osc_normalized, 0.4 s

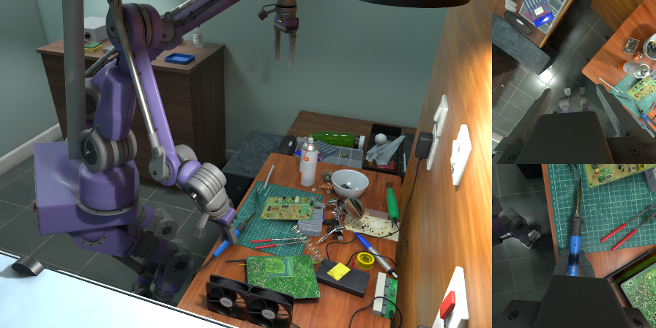R 167 -441 18, 29 18 -94, 53 -85 0, 18. L 541 -34 328, 0 0 -100, 0 -100 0, 80. Camera -138 -1190 763, 36 76 -54, 91 -42 1

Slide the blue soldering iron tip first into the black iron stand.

[0.017, 0.005, 0.206, 0.001, 0.000, -0.040, 1.00, 0.000, 0.000, 0.000, 0.000, 0.000, 0.000, -1.00]
